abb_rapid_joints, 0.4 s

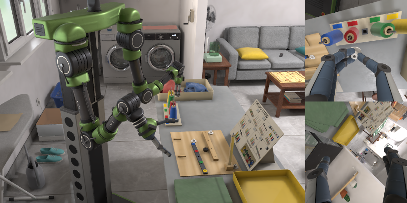R joints 6 5 138 4 -106 -76, 540 -169 1231, 62 61 -49, -20 73 65, 126, tips 0 -75 146, 12 74 147, -12 74 147. L joints 75 7 105 -19 -79 -150, 173 679 1003, 2 -4 -100, -29 96 -4, 3, tips 0 10 144, 12 -11 145, -12 -10 145. Torso joints 763. Base. Camera 1007 -1124 1932, -45 77 -45, 87 50 0
T_ROB_R: MoveAbsJ [6.2,5.3,138.0,3.6,-106.0,-76.4], vmax, fine, tool0;
T_ROB_R: g_MoveTo 126.1;
T_ROB_R: Set_thumb [0.0,-74.9,145.6];
T_ROB_R: Set_index [11.5,73.7,146.7];
T_ROB_R: Set_middle [-11.5,73.7,146.7];
T_ROB_L: MoveAbsJ [74.7,6.6,105.3,-19.1,-79.4,-149.6], vmax, fine, tool0;
T_ROB_L: g_MoveTo 2.9;
T_ROB_L: Set_thumb [0.0,9.7,143.8];
T_ROB_L: Set_index [11.5,-11.0,145.3];
T_ROB_L: Set_middle [-11.5,-9.7,145.5];
Set_torso [763.3];
Set_base [0.0,0.0,0.0];

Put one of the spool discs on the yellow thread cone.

T_ROB_R: MoveAbsJ [6.1,5.3,138.0,3.5,-106.0,-76.4], vmax, fine, tool0;
T_ROB_R: Set_index [11.5,73.6,146.8];
T_ROB_R: Set_middle [-11.5,73.6,146.8];
T_ROB_L: MoveAbsJ [85.7,17.7,95.2,-14.7,-77.6,-157.2], vmax, fine, tool0;
T_ROB_L: g_MoveTo 0.0;
T_ROB_L: Set_thumb [0.0,-4.9,136.7];
T_ROB_L: Set_index [11.5,2.5,139.3];
T_ROB_L: Set_middle [-11.5,3.8,139.5];
Set_base [0.0,0.1,0.0];
